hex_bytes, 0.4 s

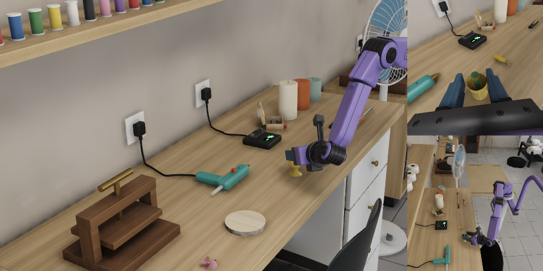R 235 663 1417, -26 40 88, 96 0 28, 42. Camera 732, -2 39 92, 100 4 0

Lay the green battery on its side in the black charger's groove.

80180080E7FF800800FA2
